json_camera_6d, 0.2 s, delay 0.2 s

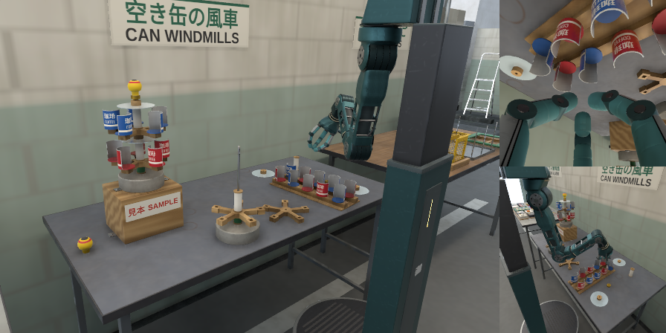R 292 -90 1669, -55 80 23, -27 9 -96, 14, tips 0 -16 153, 13 8 152, -13 8 152. Base. Camera 643, 2 -95 -32
{"arm": {"position": [0.292, -0.090, 1.669], "rotation": [0.790, 0.589, -0.169, -0.271, 0.089, -0.959], "gripper": 0.014, "thumb": [0.000, -0.016, 0.153], "index": [0.013, 0.008, 0.152], "middle": [-0.013, 0.008, 0.152]}, "base": [0.000, 0.000, 0.000]}

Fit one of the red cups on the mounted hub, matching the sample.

{"arm": {"position": [0.292, -0.089, 1.671], "rotation": [0.790, 0.589, -0.170, -0.271, 0.087, -0.959], "gripper": 0.014, "thumb": [0.000, -0.015, 0.153], "index": [0.013, 0.008, 0.153], "middle": [-0.013, 0.008, 0.153]}, "base": [-0.069, -0.003, 0.098]}
